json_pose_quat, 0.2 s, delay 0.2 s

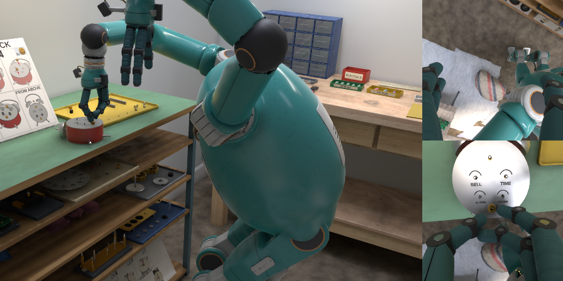R 479 -28 85, 1 0 -100, -43 -90 -1, 0, tips 0 -16 145, 12 14 146, -12 -12 127. L 248 362 328, 0 0 -100, 0 -100 0, 126, tips 0 75 145, 12 -74 147, -12 -74 147. Base. Camera 14 1334 559, 8 -93 -36, -99 -11 6
{"right": {"position": [0.479, -0.028, 0.085], "rotation": [0.002, -0.976, 0.220, -0.006], "gripper": 0.000, "thumb": [0.000, -0.016, 0.145], "index": [0.012, 0.014, 0.146], "middle": [-0.012, -0.012, 0.127]}, "left": {"position": [0.248, 0.362, 0.328], "rotation": [0.000, -1.000, 0.000, 0.000], "gripper": 0.126, "thumb": [0.000, 0.075, 0.145], "index": [0.012, -0.074, 0.147], "middle": [-0.012, -0.074, 0.147]}, "base": [0.000, 0.000, 0.000]}

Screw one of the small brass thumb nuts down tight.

{"right": {"position": [0.482, -0.028, 0.078], "rotation": [-0.004, -0.976, 0.220, -0.004], "thumb": [0.000, -0.015, 0.146], "index": [0.012, 0.014, 0.147], "middle": [-0.012, -0.014, 0.126]}}
